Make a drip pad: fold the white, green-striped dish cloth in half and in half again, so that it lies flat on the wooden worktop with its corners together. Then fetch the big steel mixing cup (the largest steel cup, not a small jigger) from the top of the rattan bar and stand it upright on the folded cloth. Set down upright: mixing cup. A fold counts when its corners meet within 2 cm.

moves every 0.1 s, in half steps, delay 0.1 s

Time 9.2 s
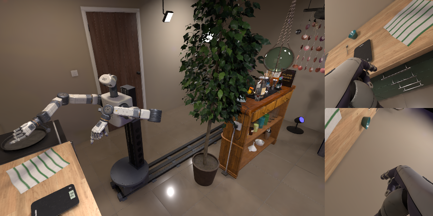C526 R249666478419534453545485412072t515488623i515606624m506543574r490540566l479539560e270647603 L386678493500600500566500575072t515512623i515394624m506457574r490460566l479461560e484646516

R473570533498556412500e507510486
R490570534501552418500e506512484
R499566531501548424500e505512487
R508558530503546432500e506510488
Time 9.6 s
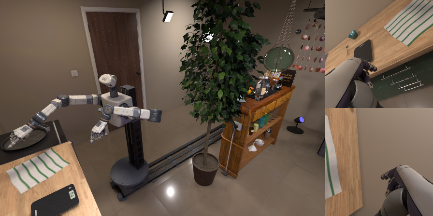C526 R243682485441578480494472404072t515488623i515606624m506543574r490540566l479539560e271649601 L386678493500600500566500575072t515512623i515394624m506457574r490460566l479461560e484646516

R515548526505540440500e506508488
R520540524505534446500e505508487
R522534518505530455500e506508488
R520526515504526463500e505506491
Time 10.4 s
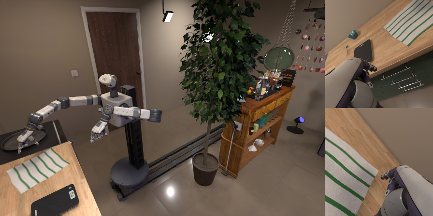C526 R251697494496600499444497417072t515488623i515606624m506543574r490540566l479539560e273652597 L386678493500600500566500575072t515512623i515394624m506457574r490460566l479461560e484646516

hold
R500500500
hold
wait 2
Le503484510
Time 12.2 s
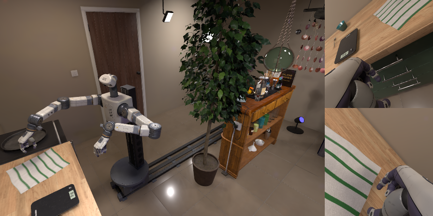C526 R252700494500600500441500419025t515519625i516574626m506543574r490540566l479539560e273654597 L382711492499600501566500575024t515481625i516426626m506457574r490460566l479461560e483676511

R496520497t500499500i500498500m501500500r500500499 L434516463499496498500t500501500i500502500m500499500l500500499
R496522495t500508499i500492499m500500499 L406504452500496500500t501491498i501509498m500500499
R495522494t500501500i500502500m500500501r500500501l501500501 L394498444500496500500t500499500i500498500m500500501l500500501
R495520494 L390494442499496498500i499497500r500500501
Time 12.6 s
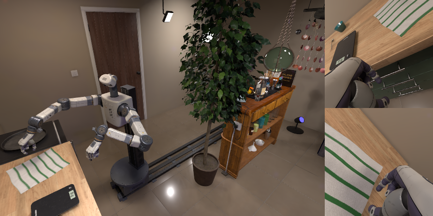C526 R251704493499600500441500419016t515524624i516567625m506543573r490540566l478539559e273656596 L369714484500600501564500577015t516475624i516434625m506456573r490460566l479461559e464698504

R496512495 L393490443497496499500i499495501
R496510497i499502500 L391486443498496501500
R496510497 L393486443
R498512496 L392486441498496501500
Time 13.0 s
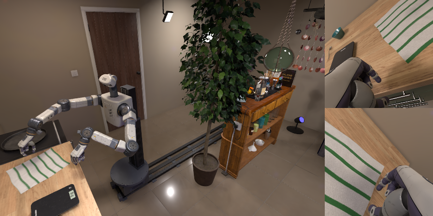C526 R251707492499600500441500419020t515522624i515571625m506543575r490540567l479539560e274658595 L347712473500600501562499579020t515477624i515429625m506456575r490460566l479461560e438704497

R497512495 L394488440498496501500
R497516495 L394492440499496503500
R496520495 L394500440499496503500
R496526497 L399512442
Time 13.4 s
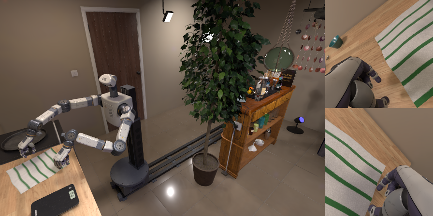C526 R250710491499600500441500419020t515522624i515571625m506543575r490540567l479539560e275659594 L326710461501600501560499580020t515477624i515429625m506456575r490460566l479461560e415701495

R498530496 L409528448
R499534498 L423538455499498503500
R499528498 L443538465
R497520499 L463530473
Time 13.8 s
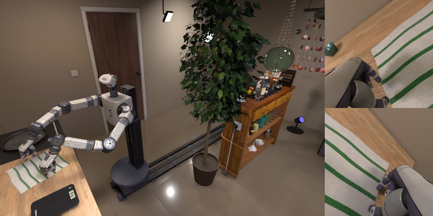C526 R250716490500600500441500419020t515522624i515571625m506543575r490540567l479539560e275663593 L309715452501600500559499581020t515477624i515429625m506456575r490460566l479461560e398697497

L482518486498498501500
R500504500 L495508494
hold
hold
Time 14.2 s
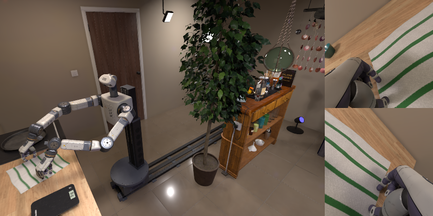C526 R249718490499600500441500419020t515522624i515571625m506543575r490540567l479539560e275664592 L305718450501600500559500581020t515477624i515429625m506456575r490460566l479461560e393696499

hold
R500502500 L502502499
R500504500 L502504499
R500506500 L502508499
R499506498 L500508500
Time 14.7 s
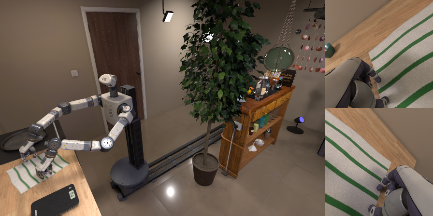C526 R249718490499600500441500419020t515522624i515571625m506543575r490540567l479539560e275664592 L305718450500600500558500581020t515477624i515429625m506456575r490460566l479461560e393696499

R499508498 L500508500
R500508500 L500508500
R500510500 L500510500
L500512500
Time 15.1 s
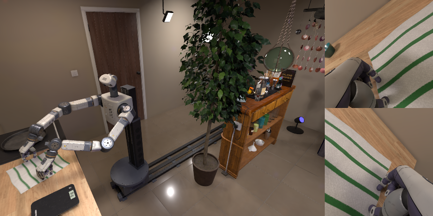C526 R249719490499600500441500419020t515522624i515572625m506543575r490540567l479539560e275665592 L306719450500600499558501581020t515477624i515428625m506456575r490460566l479461560e393696499

hold
Rt500502500i500498500 Lt500499501i500503500
Rt500504500i500496500m500500499r500500499l500500499 Lt500496500i500505499m500500499r500500499l500500499
Rt501512498i502488498m500500497r500500497l500500497 Lt501488498i502513497m500500497r500500497l500500498
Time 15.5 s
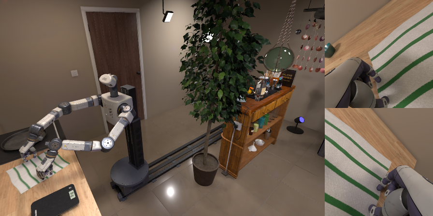C526 R249719490499600500441500419019t515523624i515571625m506543574r490540567l479539560e275665592 L306719450500600499558501581019t515476624i515429625m506457574r490460566l479461560e393697499

Rt502519495i503482495 L499510498502500499500t502480495i503519495l501500497
Rt501519495i502483495m500500497r500500497l501500497 L498510496t502481495i502516496m500500497r500500497
R499508498i501489497m500500497r500500497l501500498 Lt501487496i501511497m500500497r500500497l501499497
R500506500t500507498m500500497r500500497l500500498 L500506500i500507498m500500497r500500497
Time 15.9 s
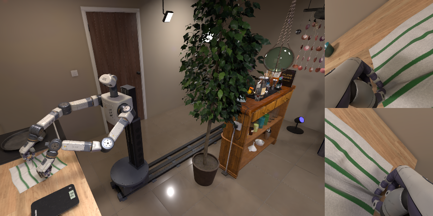C526 R249720490499600500441500419000t516539620i517555621m506543571r490540563l479539557e275665592 L306720450500600500558500581000t516460621i518446621m506456571r490460563l479461557e393697499

R500508500t501508498i501492498m500500497r500500497l500500498 Lt501492498m500500497r500500497l500500498
Rm500500497r500500497l500500498 L499508498t501494499i501505499m500500497r500500497l500500498
Rt500504499i500495499m500500497l500501498 Lt500498500i500502500m500500497l500500498
R499510498t500503500i500497500m500500497r500501497l500501498 Lt500499500i500501500m500500497r500499497l500499498
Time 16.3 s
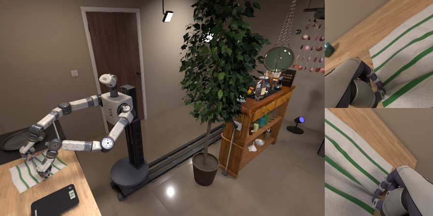C526 R250719490499600500441499419000t516539621i517555623m507543567r491540559l479540554e275665592 L306719450500600500559500581000t516460622i517446622m507456567r491460559l479460554e393697499

Rt501509498i502491497 L499510498t500493498i501507498m500500497
R499512498t501513496i502488495m500501498l500501498 Lt501491497i502508497m500499498l500499499
Ri502487495r499501499 Lt501489496i502511496m500499498r499499499l500499499
Rt501513495m500501498l500501499 Lt501488496i502512496l500499499
R497512499r499502499 L499512498r499499499
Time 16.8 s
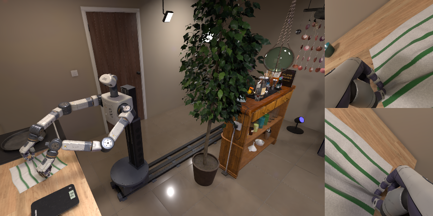C526 R250719490499600500441499419000t516540622i516555623m507544564r490541557l478541551e275665592 L306719450500600499558501581000t516460622i517446623m507455563r490459557l478459552e393697499

Lt501487495i502512495r500498499
Rt501514495 Lt501486495i502513495
hold
Ri502486495
Li502514494
Ri503486494 Lt501485494
Rt502515495i503485494
L496504497t500486495i501513495
L497502499t499494498i499505498m500501503r500501502l500500501
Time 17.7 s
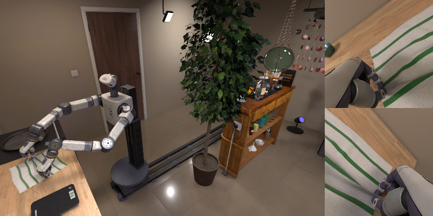C526 R249719490499600499441499419000t516539623i517555624m507545562r490543556l478542551e275665592 L306719450500600499558501581000t517460623i519446624m507455563r490457556l478458551e393697499

Rt501516494 L497502499502500499500t498507501i497493501m500500507r500501504l501502506
L497500499505500497500t498513501i497486501m500501510r500502509l501502507
L496498495506500495500t498515502i497485502
L495500494t499510501i498487501m499500505l500501503
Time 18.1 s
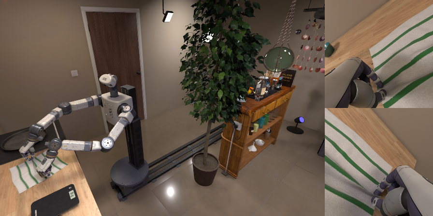C526 R249719490499600500441499419000t517540623i518555624m507545562r490543556l478542551e275665592 L306719450500600501558499581002t516466623i516441624m507456570r490459561l479460556e393696499

L494502492t500504500r500500502
Li499495500m500500501
Lt500499500
Li499499500
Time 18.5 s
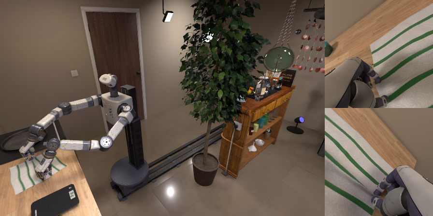C526 R249719490499600500441499419000t517540623i518555624m507545562r490543556l478542551e275665592 L305718449502600503558497581017t515475624i515429625m506456574r490459566l479461559e391695499

Li500501500
hold
Li500502501
L498504496502500499500i500502501
L497506495i500503500
Li500503500
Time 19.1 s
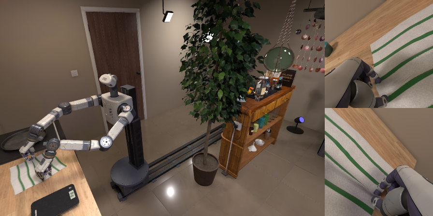C526 R249719490499600500441499419000t517540623i518555624m507545562r490543556l478542551e275665592 L305718449502600503558496581016t515474624i515430626m507457574r490459566l479461559e391694499

hold
Li500502500
Li500502499
hold
L497504499498500501500
L498496501495500504500t500501500i500499500
L497492499495500504500t500504500i500496500
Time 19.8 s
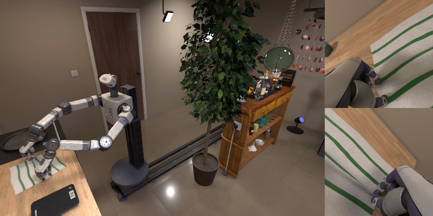C526 R249719490499600500441499419000t517540623i518555624m507545562r490543556l478542551e275665592 L305719449502600502558497581014t515474624i515433625m507456574r490459566l479461559e391694499

L497494493i500496500
L493498486
L490504478
L491504480i500499500
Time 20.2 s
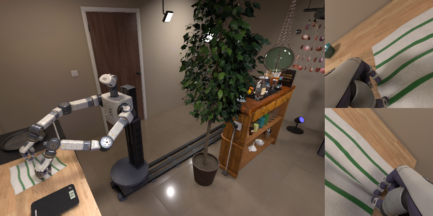C526 R249719490499600500441499419000t517540623i518555624m507545562r490543556l478542551e275665592 L305717448500600500558500581019t515477624i515430625m507456574r490459566l479461559e391695499

hold
hold
hold
hold
L499506498
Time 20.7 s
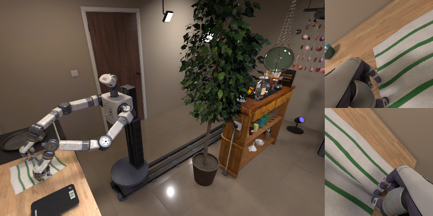C526 R249719490499600500441499419000t517540623i518555624m507545562r490543556l478542551e275665592 L304717446500600500559500581020t515478624i515429625m507456574r490459566l479461559e390693499

L497508499
L497510499
L497510499
L499512498
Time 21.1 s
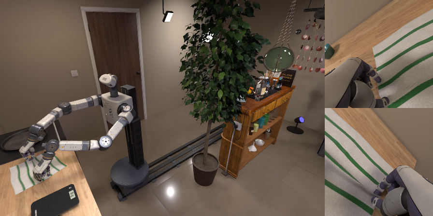C526 R249719490499600500441499419000t517540623i518555624m507545562r490543556l478542551e275665592 L304718446500600500558500581020t515478624i515429625m507456574r490459566l479461559e390694499

L498510496
L498512496
hold
L499514498t501499500
Li500501500
L499512498t501491499i501507499m500500499r500500499
Lt502484497i502514497m500500497r500500497l501500498
Lt502479495i502518495
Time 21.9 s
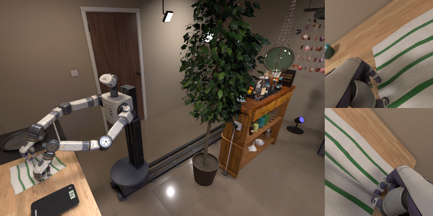C526 R249719490499600499441499419000t517540623i518555624m507545562r490543556l478542551e275665592 L303719446500600500559500581018t515477624i515431625m507456574r490459566l479461559e390694500

Lt502484495i502514496m500500497r500500497l501499497
Lt501490497i501509498m500500497r500500497
L498508496t501492498i501507498m500500497l500500498
L498510496i501508498m500500497r500500497l500500498
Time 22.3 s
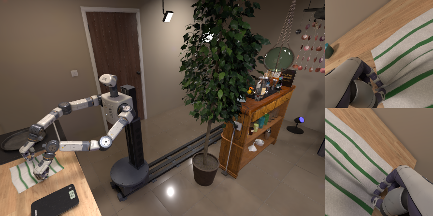C526 R249719490499600500441499419000t517540623i518555624m507545562r490543556l478542551e275665592 L304719446500600500559500581000t516461621i517445622m507456570r490459562l479460556e390694500

Lt500492498i501507498m500500497l500500498
L499512498t500496499i500504499m500500497r500499497l500499498
Lt500494499i500505499m500500497l500499498
Lt500489497i501510497m500500497r499499498l500499498
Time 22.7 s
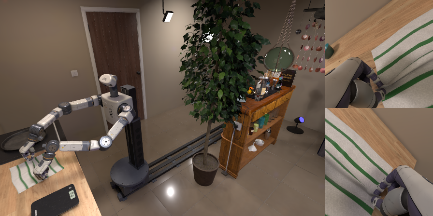C526 R249719490499600499441499419000t517540623i518555624m507545562r490543556l478542551e275665592 L303719446500600500559500581000t516461622i517445623m507456566r490459559l479460554e390694500

Lt501488496i502511496m500499498
Lt501487495i502512495m500499498r500499499l500499499
Lr500499499
Lr500499499
hold
Lt501487495i502513495r500499499
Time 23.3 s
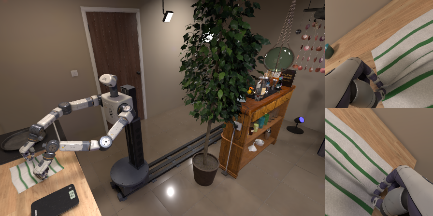C526 R249719490499600499441499419000t517540623i518555624m507545562r490543556l478542551e275665592 L303719446499600500559500581000t516460622i517445623m507455563r490457556l478458551e390694500

hold
hold
Lt501486495
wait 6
L498500496t501488496i502512496m500500501r500500501
L500496496t500496499i501504499m500500504r500500503l501501503
Lt499506501i499495501m499501509r500502507l501502507
Lt499509501i499491501m499501506r500503508l500502505
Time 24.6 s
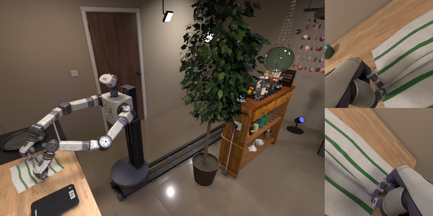C526 R249719490499600500441499419000t517540623i518555624m507545562r490543556l478542551e275665592 L304719446500600500559500581000t516461623i517445624m507456565r490457558l479459553e390694500

L496500495t499510502i498491502r500502506
L495500494t500505501i499495501m500500502r500501503l500500502
Lm500500502r500500502
Lm500500502
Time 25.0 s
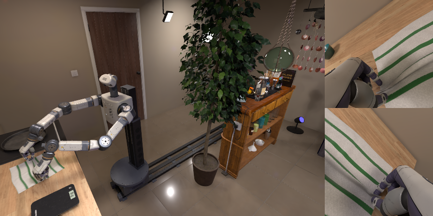C526 R249719490499600500441499419000t517540623i518555624m507545562r490543556l478542551e275665592 L303718445500600500558500581008t515470625i515436626m506456571r490460565l478461558e389693500

Lm500500502l500500501
Lm500500502
Lm500500502
L498504496i500501500
L498508496
L496510497
L496510497
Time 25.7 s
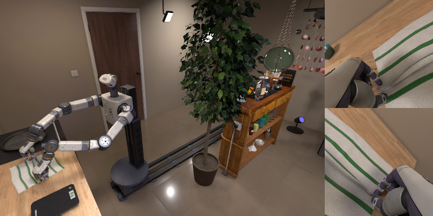C526 R249719490499600500441499419000t517540623i518555624m507545562r490543556l478542551e275665592 L303719445500600500558500581008t515470624i515437625m506457574r490460566l478461559e389693500

L497512499
hold
L499512498t500496499i500504499
Ri502484493 Lt501488497i502511497m500500498r500500498l501500499
Lt502482494i503517494m500500497r500500497l501500497
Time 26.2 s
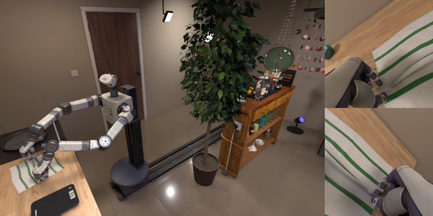C526 R249719490499600500441499419000t517540623i518555624m507545562r490543556l478542551e275665592 L303719445500600500559500581005t515468624i516439625m506457574r490460566l478461559e389693500

L498512496t502483494i503516494m500500497
Lm500500497r500500497l501500497
Ri498485493 Lm500500497r500500497
L499512498m500500497r500500497l500500498
